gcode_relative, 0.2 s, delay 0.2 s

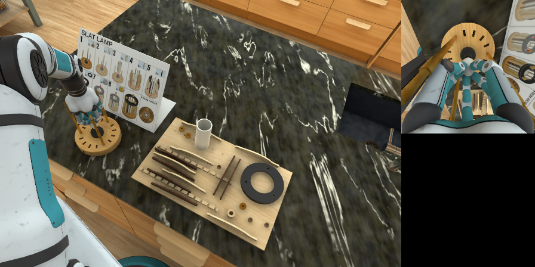R 403 514 135, 1 1 -100, 73 -68 0, 19, tips 0 -16 147, 16 -4 147, 5 18 147, -14 12 148, -14 -9 147. Base. Camera 191 -143 954, 45 32 -83, 66 -75 7

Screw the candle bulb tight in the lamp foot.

G91 G1 X0.2 Y-0.5 Z23.3 A0.0 B0.0 C0.0 S6.7
M100 (middle) 2.7 0.0 0.7
M100 (ring) 1.3 1.3 0.0
M100 (little) -1.0 1.1 0.1
